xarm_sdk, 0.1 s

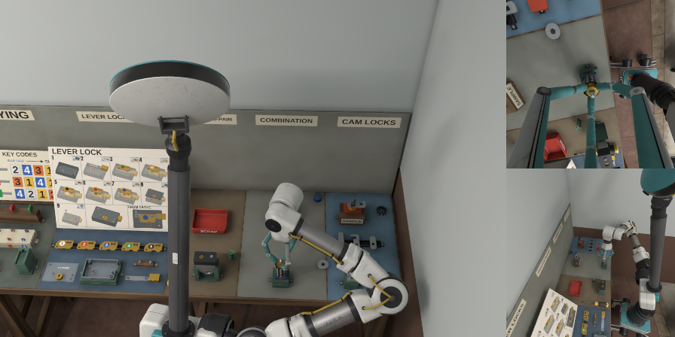R 448 -213 112, -5 4 -100, -84 54 6, 19, tips 0 -14 200, 15 9 199, -13 9 200. Base. Camera -536 -409 1668, 64 18 -74, 23 -97 -3
arm.set_servo_cartesian([447.7, -213.1, 112.4, 176.4, 0.1, -122.8])
arm.set_gripper_position(93)
arm.move_thumb(0.0, -13.8, 199.8)
arm.move_index(15.3, 9.5, 199.4)
arm.move_middle(-13.4, 8.8, 199.9)
base.move(0.0, 0.0, 0.0)

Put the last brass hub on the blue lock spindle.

arm.set_servo_cartesian([448.0, -213.0, 115.1, 176.4, 0.1, -123.4])
arm.set_gripper_position(106)
arm.move_thumb(0.0, -15.8, 199.8)
arm.move_index(17.2, 10.5, 199.4)
arm.move_middle(-14.4, 9.8, 199.9)
